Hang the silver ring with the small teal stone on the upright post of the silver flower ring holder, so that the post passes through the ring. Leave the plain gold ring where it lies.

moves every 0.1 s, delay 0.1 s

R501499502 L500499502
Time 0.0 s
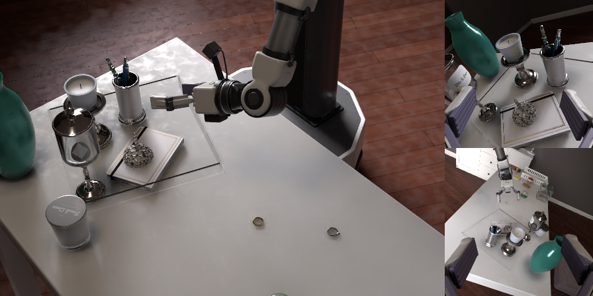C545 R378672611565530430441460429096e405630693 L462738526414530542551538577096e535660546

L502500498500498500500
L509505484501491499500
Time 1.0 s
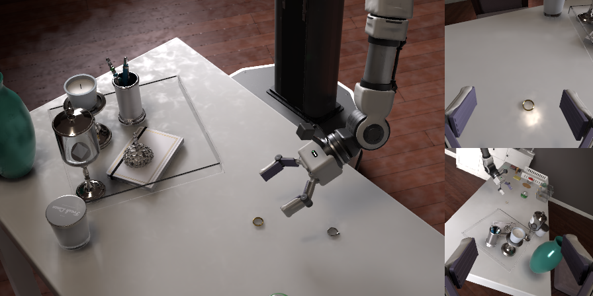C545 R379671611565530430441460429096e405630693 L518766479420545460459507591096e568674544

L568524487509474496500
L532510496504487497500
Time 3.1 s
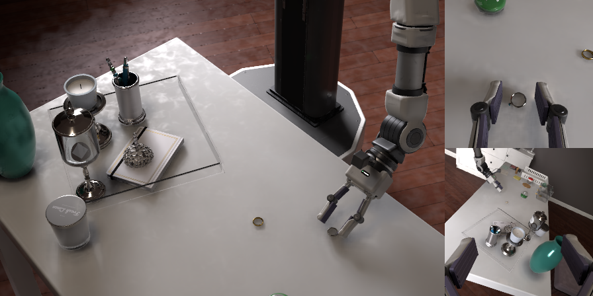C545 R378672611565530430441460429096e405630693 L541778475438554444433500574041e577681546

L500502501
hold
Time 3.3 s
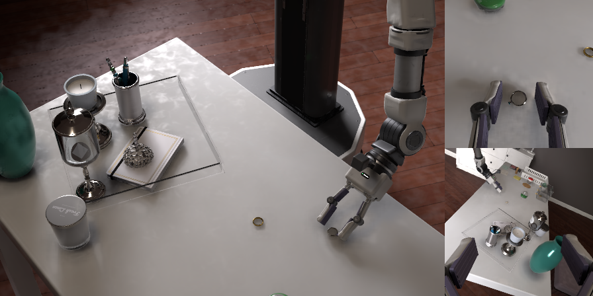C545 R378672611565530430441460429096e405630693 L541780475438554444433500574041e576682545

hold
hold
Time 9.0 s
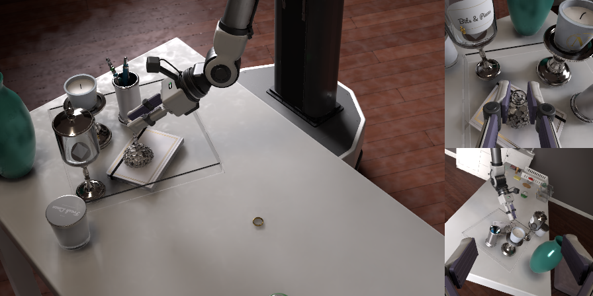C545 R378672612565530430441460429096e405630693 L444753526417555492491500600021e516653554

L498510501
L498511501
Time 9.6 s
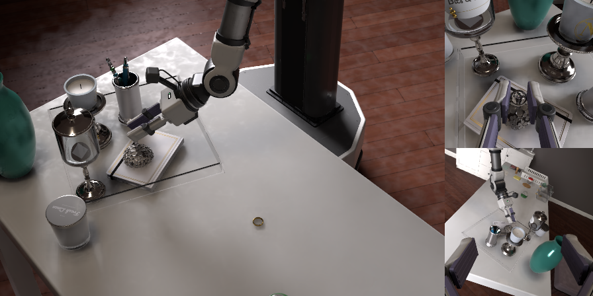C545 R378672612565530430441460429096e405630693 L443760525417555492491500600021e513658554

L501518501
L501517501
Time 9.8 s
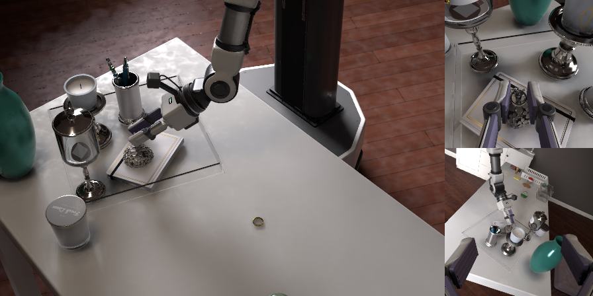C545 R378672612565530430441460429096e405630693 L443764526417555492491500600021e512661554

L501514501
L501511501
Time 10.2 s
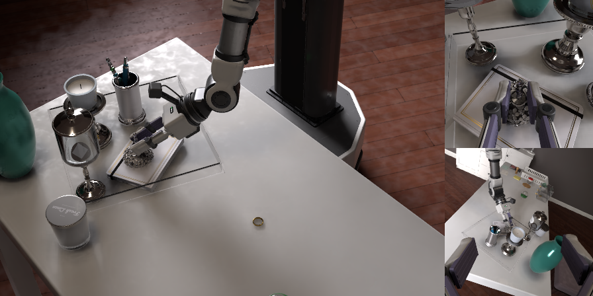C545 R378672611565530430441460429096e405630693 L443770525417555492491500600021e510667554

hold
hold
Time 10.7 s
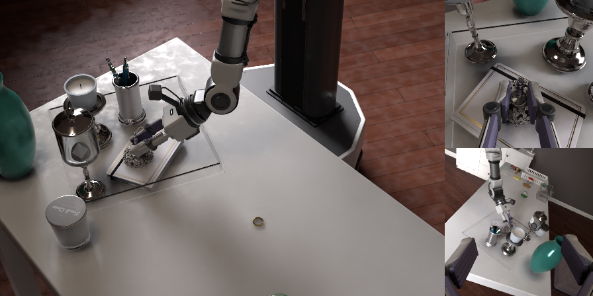C545 R378672612565530430441460429096e405630693 L443771525417555492491500600021e509668554

L501499501
hold
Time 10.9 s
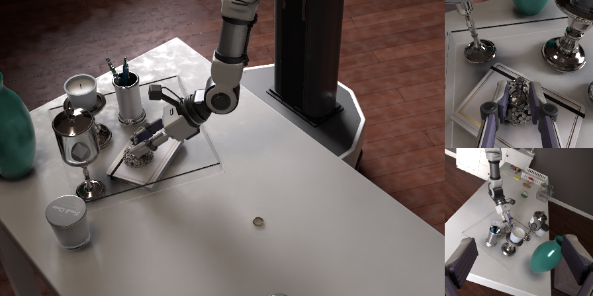C545 R378672612565530430441460429096e405630693 L443771526417555492491500600034e509668554

L501498501
L504493502
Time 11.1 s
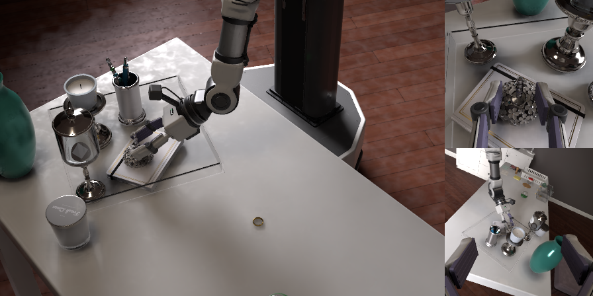C545 R378672612565530430441460429096e405630693 L443771525417555492491500600041e509668554

L507486502500500500518
L513475502
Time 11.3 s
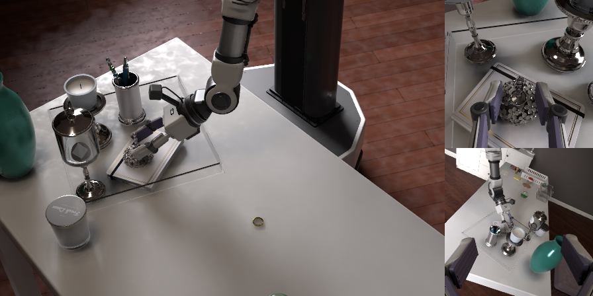C545 R378672611565530430441461429096e405630693 L444770526417555492491500600041e510667554

L519467502500500500540
L525462502500500500540
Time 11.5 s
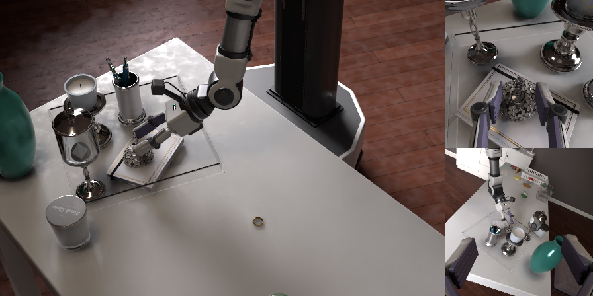C545 R378672611565529430441461429096e405630693 L446766526417555492491500600041e513663553

L528461503500501500540
L527465503500501500540
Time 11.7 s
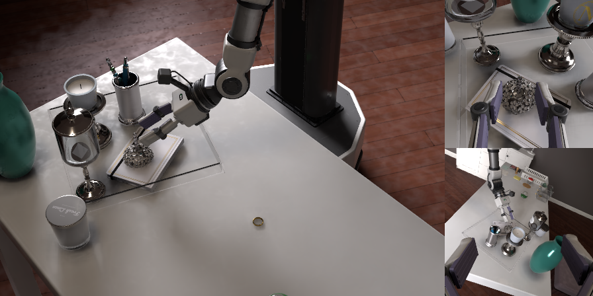C545 R378672612565529430441460429096e405630693 L450759526417555492490500600041e519657552

L524472502500501500540
L518480502500500500521
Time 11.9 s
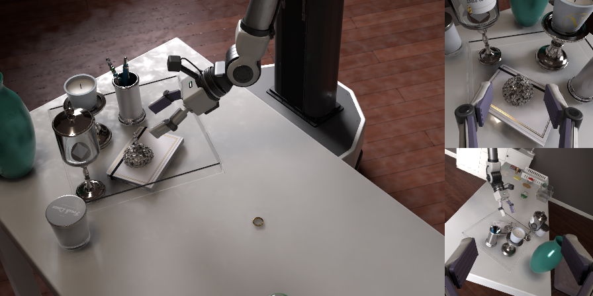C545 R378672612565529430441460429096e405630693 L455753527417555492491501600075e528651550

L513487502
hold
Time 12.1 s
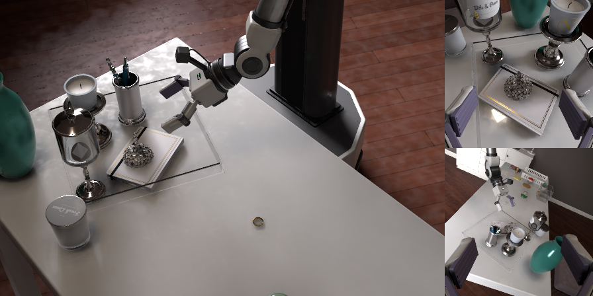C545 R378672612565530430441460429096e405630693 L459748527417555492491501600096e535648550

L502497502
hold
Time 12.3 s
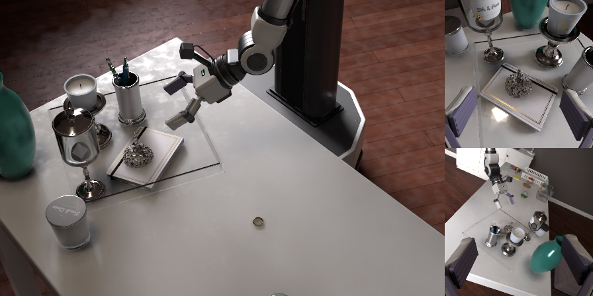C545 R378672611565530430441460429096e405630693 L461747527417555492491501600096e538647550

hold
hold
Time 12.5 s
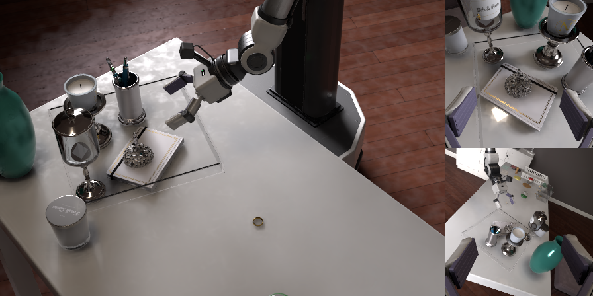C545 R378672611565530430441461429096e405630693 L461747527417555492491500600096e538647550

hold
L501499501
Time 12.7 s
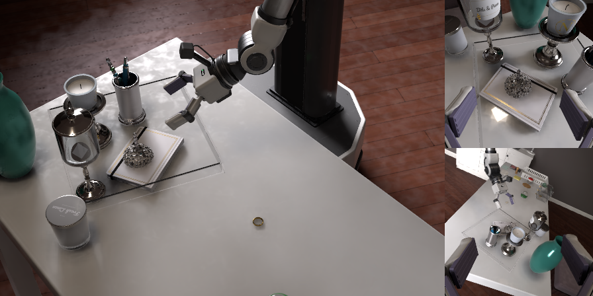C545 R378672611565530430441460429096e405630693 L461747527417555492491500600096e538647550

hold
hold
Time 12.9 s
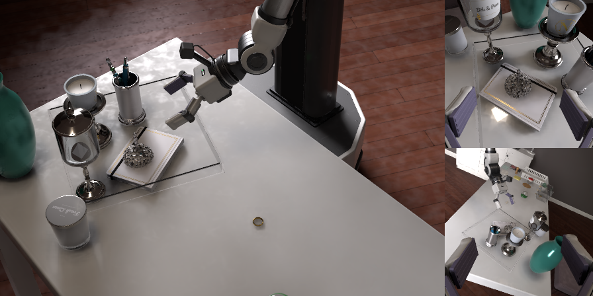C545 R378672611565530430441460429096e405630693 L461747527417555492491500600096e538647550

hold
hold
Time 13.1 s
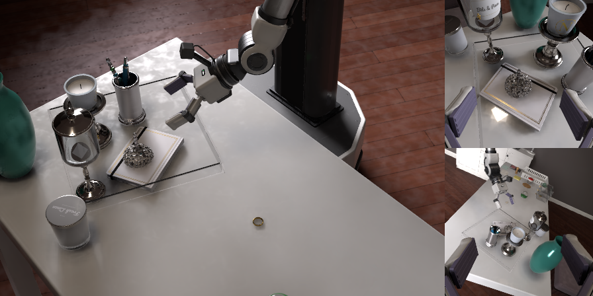C545 R378672611565530430441460429096e405630693 L461747527417555492491500600096e538647550

done
